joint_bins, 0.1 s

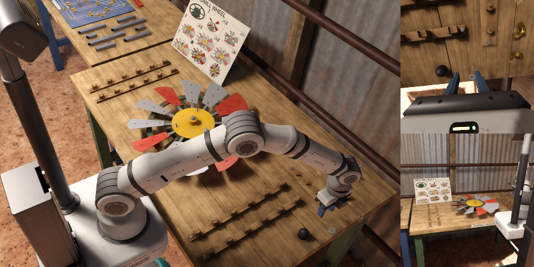R joints 25 53 72 0 56 65, 664 -281 80, -1 1 -100, 100 1 -1, 36. Torso joints 564. Base. Camera -79 -660 1202, 36 58 -73, 86 -51 2

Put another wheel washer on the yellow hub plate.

130 134 120 128 129 127 84 128 128 128 128
